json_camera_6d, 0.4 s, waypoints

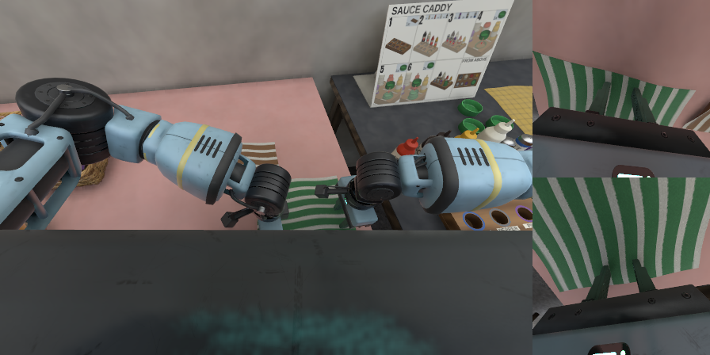R 202 103 563, -1 50 87, -14 -86 49, 40. L 3 125 551, -1 50 87, -14 -86 49, 38. Base. Head 0 60. Camera 1353, 0 -50 -87
{"right": {"position": [0.202, 0.103, 0.563], "rotation": [-0.990, 0.117, -0.078, -0.140, -0.859, 0.493], "gripper": 0.040}, "left": {"position": [0.003, 0.125, 0.551], "rotation": [-0.990, 0.118, -0.076, -0.140, -0.859, 0.493], "gripper": 0.038}, "base": [0.000, 0.000, 0.000], "head": [0.002, 1.048]}

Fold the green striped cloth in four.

{"right": {"position": [0.202, 0.104, 0.566], "rotation": [-0.990, 0.116, -0.078, -0.139, -0.859, 0.493], "gripper": 0.039}, "left": {"position": [0.002, 0.126, 0.553], "rotation": [-0.989, 0.122, -0.079, -0.145, -0.858, 0.493], "gripper": 0.038}, "base": [0.000, 0.000, 0.000], "head": [0.001, 1.048]}
